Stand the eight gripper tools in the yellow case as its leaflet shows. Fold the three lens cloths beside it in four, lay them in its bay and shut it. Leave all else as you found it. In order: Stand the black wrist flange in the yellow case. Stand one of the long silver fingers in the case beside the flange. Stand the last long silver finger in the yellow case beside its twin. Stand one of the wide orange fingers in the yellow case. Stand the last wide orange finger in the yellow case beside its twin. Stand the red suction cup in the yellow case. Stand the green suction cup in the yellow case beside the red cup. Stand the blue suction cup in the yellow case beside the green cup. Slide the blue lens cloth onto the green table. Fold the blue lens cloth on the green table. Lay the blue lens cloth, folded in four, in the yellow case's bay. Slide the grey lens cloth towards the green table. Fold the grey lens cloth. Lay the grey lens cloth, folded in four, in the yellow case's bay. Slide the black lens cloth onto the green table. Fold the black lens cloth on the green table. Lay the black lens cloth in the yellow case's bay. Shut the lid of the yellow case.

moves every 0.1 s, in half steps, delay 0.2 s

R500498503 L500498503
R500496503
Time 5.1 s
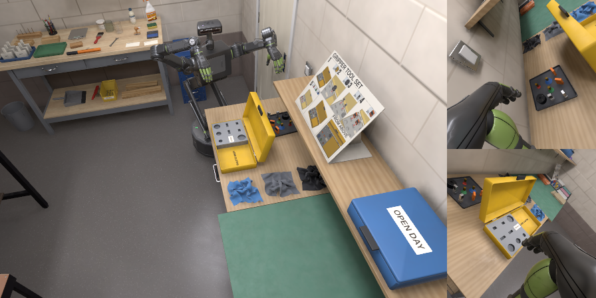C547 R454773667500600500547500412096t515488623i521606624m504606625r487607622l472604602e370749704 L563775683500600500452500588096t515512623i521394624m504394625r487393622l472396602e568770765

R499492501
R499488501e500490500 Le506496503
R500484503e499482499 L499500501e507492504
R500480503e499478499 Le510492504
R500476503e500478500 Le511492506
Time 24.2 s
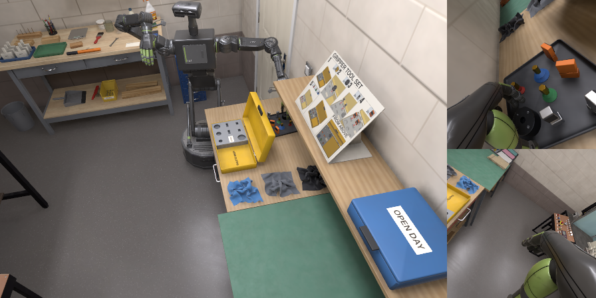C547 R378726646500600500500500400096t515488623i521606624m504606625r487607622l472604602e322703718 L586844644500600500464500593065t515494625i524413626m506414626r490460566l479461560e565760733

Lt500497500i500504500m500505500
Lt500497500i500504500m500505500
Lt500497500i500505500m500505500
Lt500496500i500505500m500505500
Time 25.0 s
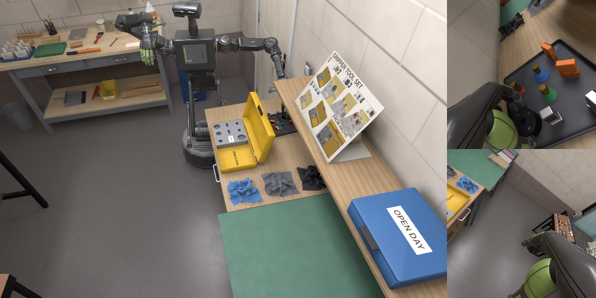C547 R378726646500600500500500400096t515488623i521606624m504606625r487607622l472604602e322703718 L586844644500600500464500593048t515486625i524424626m506423626r490460566l479461560e565760733

Lt500494499i499503499m499504499r500500499l500500499
Lt501488498i499506498m499507498r500500497l500500497
Lt501485498i499508498m500507498l501500497
Li499507499r500500497l501499497
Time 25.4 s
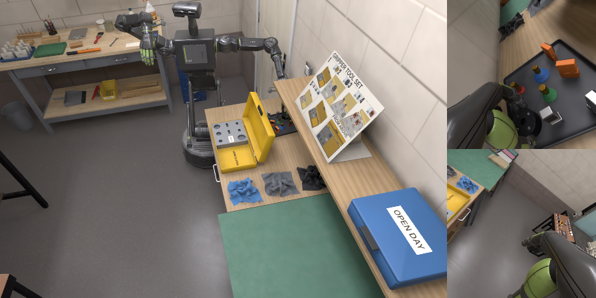C547 R378726646500600500500500400096t515488623i521606624m504606625r487607622l472604602e322703718 L586844644500600500464500593045t515485624i524426625m506424625r490460566l479461559e565760733

Lt501485498i499508499m500507499r500500497l501499498
Lr500500497l500500498
Lr500500497l500500498
hold
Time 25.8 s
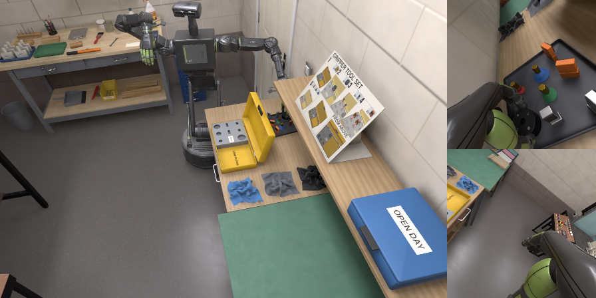C547 R378726646500600500500500400096t515488623i521606624m504606625r487607622l472604602e322703718 L586844644500600500464500593043t515484624i524427625m506425625r490460562l479460555e565760733

Lr500499497l500499498
hold
L499490501
L497480503r500499499l500499499
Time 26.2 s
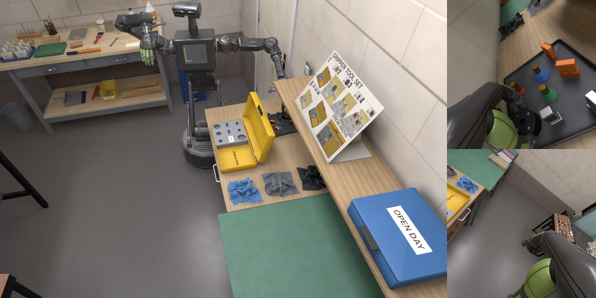C547 R378726646500600500500500400096t515488623i521606624m504606625r487607622l472604602e322703718 L586844644500600500464500593043t515484624i524427625m506425625r490459558l479459552e565760733

L497466503
L499452504
L496438504t500485498r499499499
L489430508
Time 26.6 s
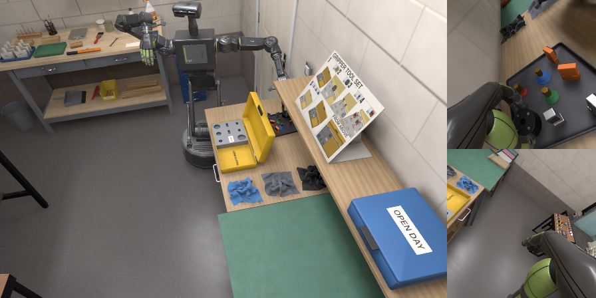C547 R378726646500600500500500400096t515488623i521606624m504606625r487607622l472604602e322703718 L586838644500600500464500593043t515484624i524427625m506425625r490458557l478458552e565759736

L476430515
Re499500501 L457444525500498500500e498504544
L442460532500496500500
L432474533500496503500
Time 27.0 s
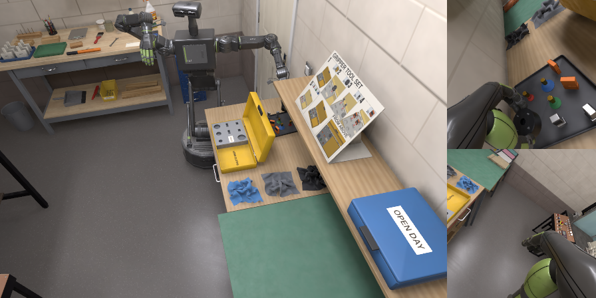C547 R378726646500600500500500400096t515488623i521606624m504606625r487607622l472604602e322703718 L581825647501600500464500593043t515484624i524427625m506425626r490458556l478458551e565758744

L429484536501496501500
L429486536500496500500
L430486535500496500500
L430486535501496501500
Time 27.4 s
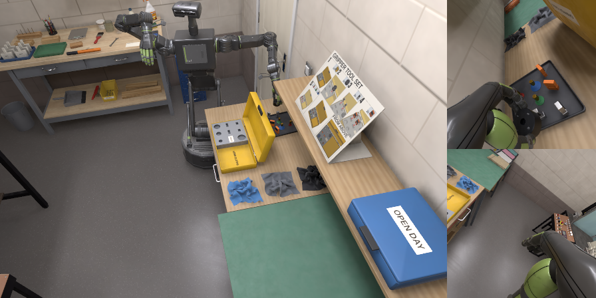C547 R378726646500600500500500400096t515488623i521606624m504606625r487607622l472604602e322703718 L566821655501600499461501592043t515484624i524427625m506425626r490458556l478458551e564759753

L429486533501496501500
L429486533500496500500e494508517
L426486527500496500500
L423488519501496501500
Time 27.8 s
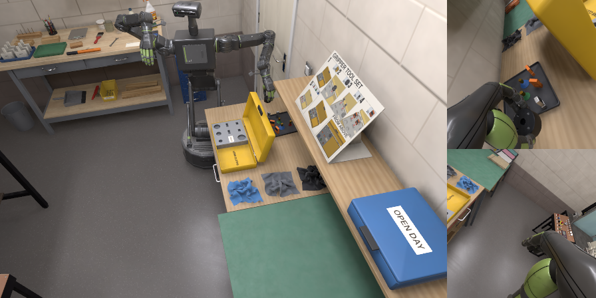C547 R378726646500600500500500400096t515488623i521606624m504606625r487607622l472604602e322702718 L551818662500600500458500591043t515484624i524427625m506425626r490458556l478458551e563759758

L419492509501496501500
L421496496500494500500
L422498489500494500500
L422498486501496501500
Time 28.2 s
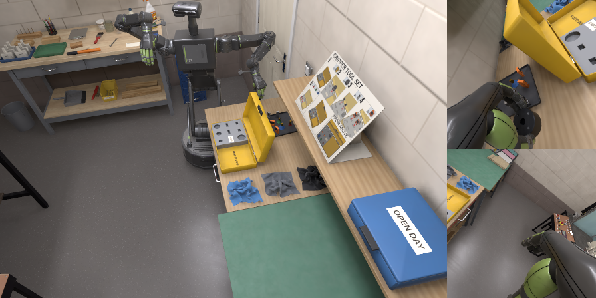C547 R378726647500600500500500400096t515488623i521606624m504606625r487607622l472604602e322702718 L534817664500600499454501589043t515484624i524427625m506425626r490458556l478458551e564759751

L422496486501496501500
L422496486500494500500
L422498486501494499500
L421498485501496499500
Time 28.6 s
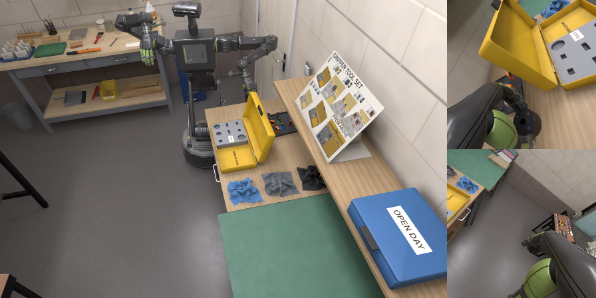C547 R378726646500600500500500400096t515488623i521606624m504606625r487607622l472604602e322702718 L518817661500600500450500587043t515484624i524427625m506425626r490458556l478458551e565758731

L422498483500496500500e469494385
L425498478500494500500e459494386
L434498464500494500500t502485498m500507498r500499499l500500499e455496399
L451500447501496501500e457496422
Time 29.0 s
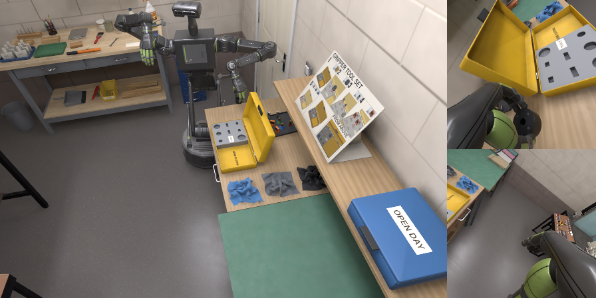C547 R378726646500600500500500400096t515488623i521606624m504606625r487607622l472604602e322702718 L501817657500600500447500585043t515484624i524427625m506425626r490458556l478458551e558757706

L470500435e464496443
L485500428500498500500e474498459
L494500425e475500466
L495502424499498501500e474498467
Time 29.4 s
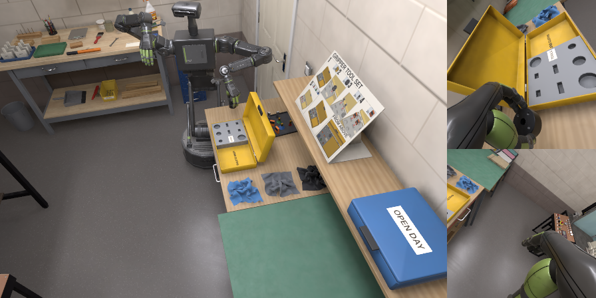C547 R378726646500600500500500400096t515488623i521606624m504606625r487607622l472604602e322703718 L493818643500600501445499583043t515484624i524427625m506425625r490457556l478458551e550757692

L497502425
L498500426497498500500
L501502426499498499500
L507506427
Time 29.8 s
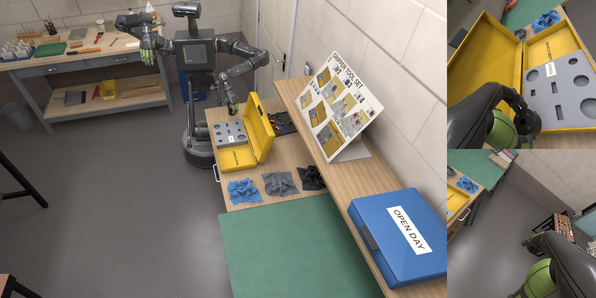C547 R378726646500600500500500400096t515488623i521606624m504606625r487607622l472604602e322703718 L493819626500600501444499583043t515484624i524427625m506425625r490457556l478458551e544757685

L514510428e476502476
L523514432e479504481
L531518434e482508484
L536520437
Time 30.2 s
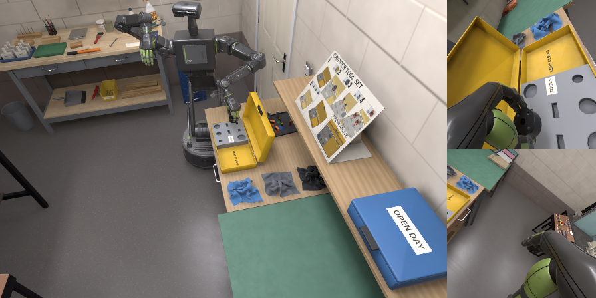C547 R378726646500600500500500400096t515488623i521606624m504606625r487607622l472604602e322703718 L495822609500600501443499582043t515484624i524427625m506425625r490457556l478458551e539758679

L535518441
L530516448
L526514458
L520508472
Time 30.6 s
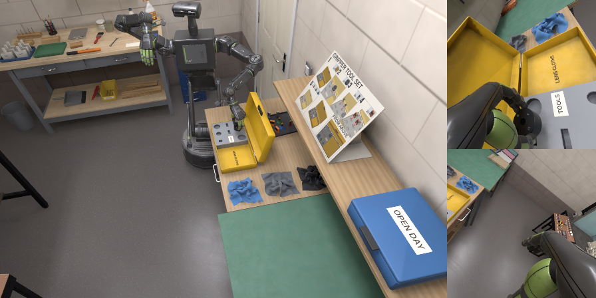C547 R378726646500600500500500400096t515488623i521606624m504606625r487607622l472604602e322702718 L502826596500600501443499582043t515484624i524427625m506425625r490457556l478458551e535761676

L511502486
L504500496
L501498501
hold
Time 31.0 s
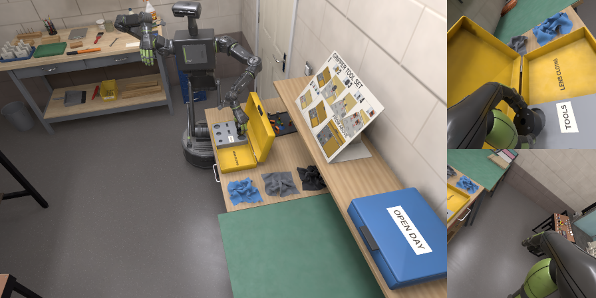C547 R378726646500600500500500400096t515488623i521606624m504606625r487607622l472604602e322702718 L505828591500600501443500582043t515484624i524427625m506425625r490457556l478458551e533762675

hold
Lt500485498
hold
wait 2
L503498500
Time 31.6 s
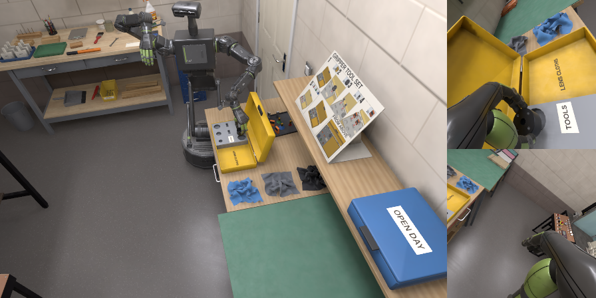C547 R378726646500600500500500400096t515488623i521606624m504606625r487607622l472604602e322702718 L505828591500600500443500582043t515484624i524427625m506425625r490457556l478458551e533762675

L504502499
L504506496
L506508492
L507510490
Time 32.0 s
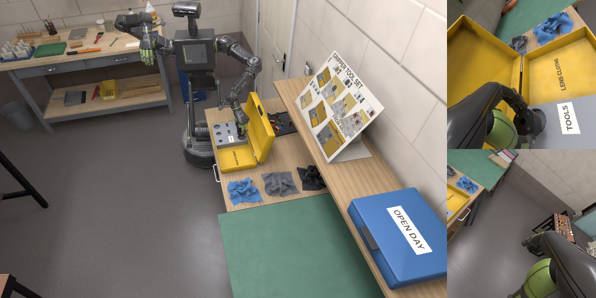C547 R378726646500600500500500400096t515488623i521606624m504606625r487607622l472604602e322702718 L506829591500600500443500582043t515484624i524427625m506425625r490457556l478458551e533763675

L507512490
L504512493
L501512499
L500508500
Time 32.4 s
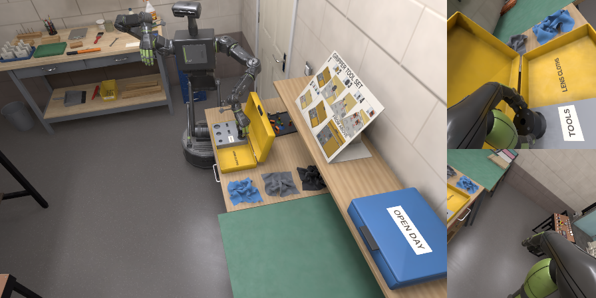C547 R378726646500600500500500400096t515488623i521606624m504606625r487607622l472604602e322702718 L507833588500600500443500582043t515484624i524427625m506425625r490457556l478458551e532764674

L501504501
L500500503
hold
hold
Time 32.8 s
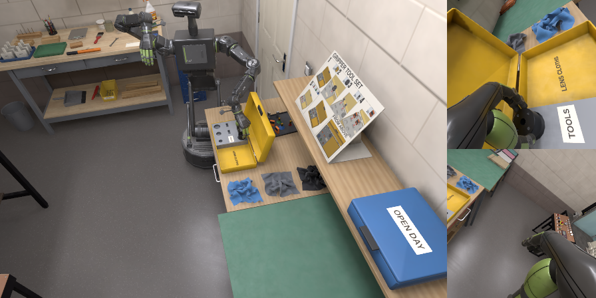C547 R378726646500600500500500400096t515488623i521606624m504606625r487607622l472604602e322702718 L507834588500600500443500582043t515484624i524427625m506425625r490457556l478458551e531765674

L499498501
L499500501
L499502501
L499504501
L499506501
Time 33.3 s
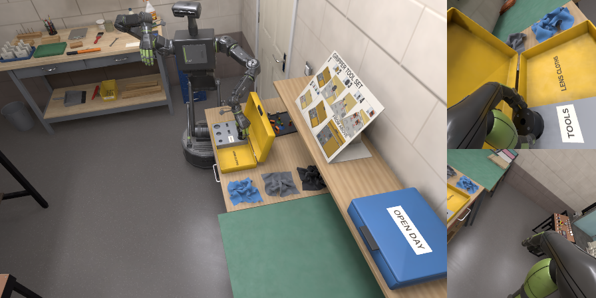C547 R378726646500600500500500400096t515488623i521606624m504606625r487607622l472604602e322702718 L507835588500600500443500582043t515484624i524427625m506425625r490457556l478458551e531766674

L500508503
L501510504500498500500e494500494
L503512503
L501506501
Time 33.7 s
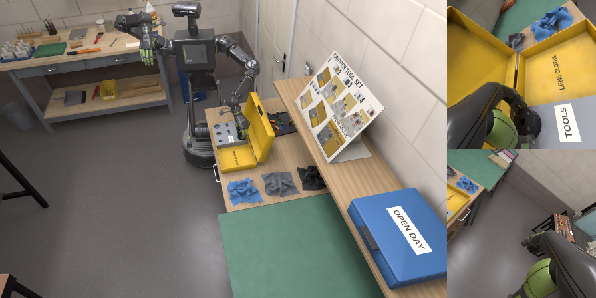C547 R378726646500600500500500400096t515488623i521606624m504606625r487607622l472604602e322703718 L507837588500600500443500582043t515485624i524427625m506426625r490457556l478458551e530766673

L501502501
L501502501
hold
hold
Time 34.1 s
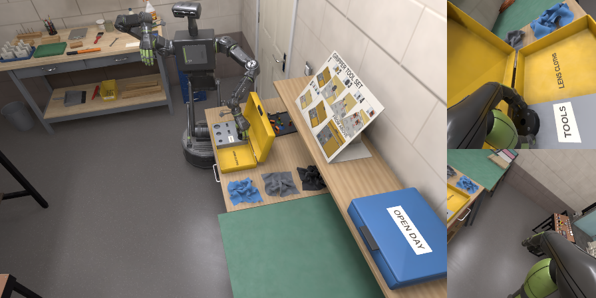C547 R378726646500600500500500400096t515488623i521606624m504606625r487607622l472604602e322703718 L507839588500600500443500582043t515485624i524427625m506426625r490457556l478458551e530767673

hold
Lt501492499i499504499m500503499
Lt500499500i500500501m500501500
L500500503t500502500i500498500m500498500
Lt500504500i500496500m500496500
Lt500509500i500488500m500489500r500501502l500501501
L500498503i500486500r500503503l501502505
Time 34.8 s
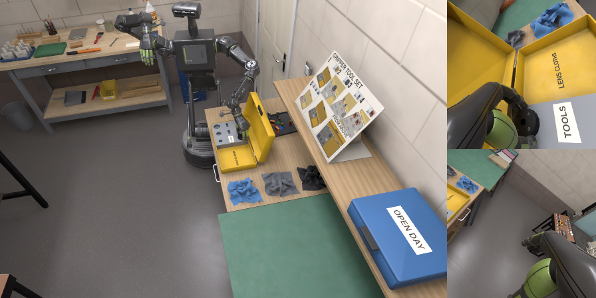C547 R378726646500600500500500400096t515488623i521606624m504606625r487607622l472604602e322703718 L507839588500600500443500582048t515487624i524425626m506424625r490457556l478458551e530767673

Lt500506500i500490499m500494500r500502506l501501504
Lt500502500i500498500r500501504l501502504
Lt500497500i500502500r500500507l501501505
Lt500493500m500503500r500500504
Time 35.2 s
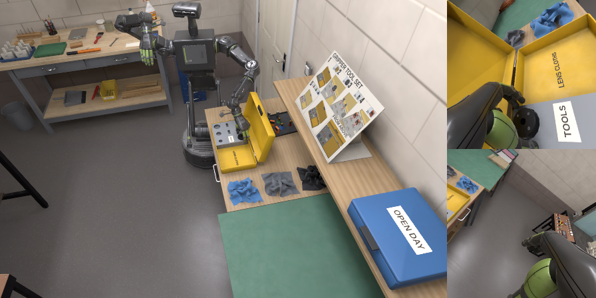C547 R378726646500600500500500400096t515488623i521606624m504606625r487607622l472604602e322703718 L507839588500600500443500582067t515496625i524412625m506415625r490460561l478460555e530767673

Lt501488500i499505500m500506499r500499500l500499500
L501498501t501485499i499507500m500507499r500500497l501500497
Lt500503500i500499500m500497500r500500502l500500501
L501492501t499508500r500500502l500500502
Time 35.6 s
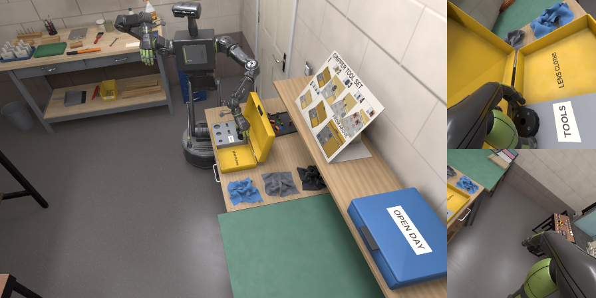C547 R378726646500600500500500400096t515488623i521606624m504606625r487607622l472604602e322703718 L507839588500600500443500582051t516485624i523418626m506420624r490459563l479461557e530767673

L500482503t499509500r500500502l500500502
L494468506t500503500i500499500r500500501l500500501
L491456508
L486450522t500499500
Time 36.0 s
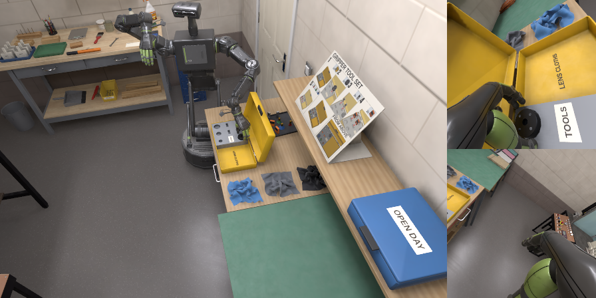C547 R378726646500600500500500400096t515488623i521606624m504606625r487607622l472604602e322703718 L507836588500600500443500582063t515493625i524415626m506415625r490460565l479461559e531766673

L477456545t500499500
L471464559e524474516
L467472566
L467474569
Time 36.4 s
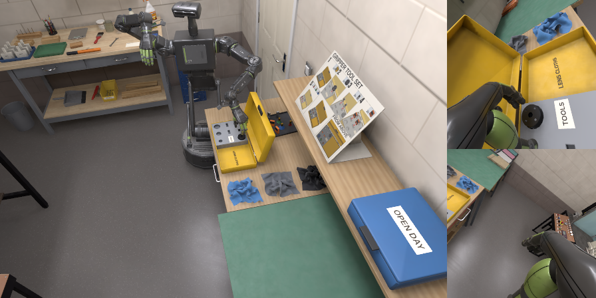C547 R378726646500600500500500400096t515488623i521606624m504606625r487607622l472604602e322703718 L502827596500600500443500582063t515492625i524415626m506415625r490460566l478461560e535761676

L468476567
L471478562
L474482553
L478484544
